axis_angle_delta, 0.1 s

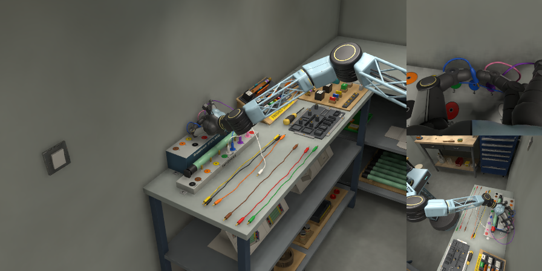R 1081 -69 121, 89 -23 -39, -14 -96 24, 9, tips 0 -19 158, 30 124 157, 0 14 160, -30 122 160. Base. Camera 141 1331 1099, 46 -71 -52, -86 -51 -7

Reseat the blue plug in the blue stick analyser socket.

position: 0.0 0.0 0.1; gripper: 0.0; thumb: 0.0 0.3 0.0; index: 0.0 0.0 0.0; middle: 0.0 -0.5 0.0; ring: 0.0 0.3 -0.2
base: 0.0 0.0 0.0
